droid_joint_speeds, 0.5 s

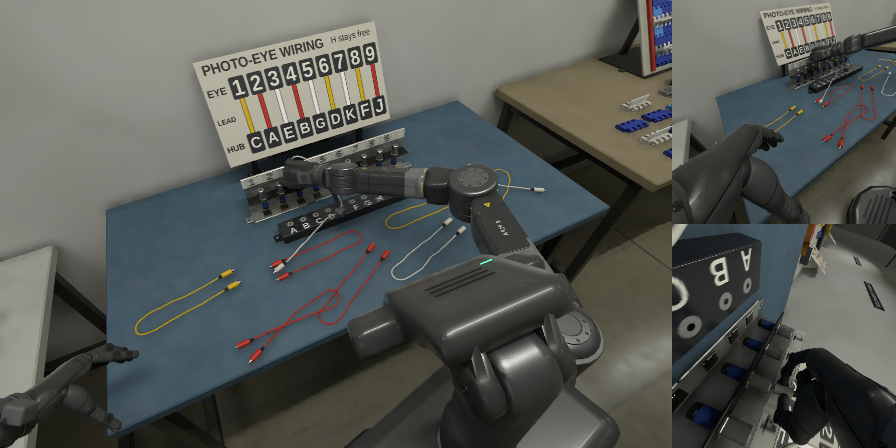R joints 94 34 -101 66 27 -13 -7, 784 -211 125, 88 -31 -34, 34 94 1, 2, tips 17 35 106, 23 58 108, 6 45 63, -10 44 55, -22 42 51. L joints 89 83 -73 98 123 -68 -6, 431 350 162, -21 -42 -88, -89 45 0, 96, tips 15 12 123, 21 -106 124, 4 -106 125, -13 -107 122, -28 -104 102. Torso joints 242. Base. Camera 28 141 785, 57 -36 -74, -59 -81 -6

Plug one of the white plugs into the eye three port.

[-0.01, 0.00, 0.01, 0.00, -0.01, 0.01, 0.00, 0.99, 0.002, 0.009, -0.006, 0.003, -0.008, -0.008, 0.000, 0.000, 0.000, 0.000, 0.000, 0.000, 0.000, 0.000, 0.000, 0.00, 0.00, 0.00, 0.00, 0.00, 0.00, 0.00, 0.00, 0.000, 0.000, 0.000, 0.000, 0.000, 0.000, 0.000, 0.000, 0.000, 0.000, 0.000, 0.000, 0.000, 0.000, 0.000, 0.000, 0.000, 0.000, 0.000]
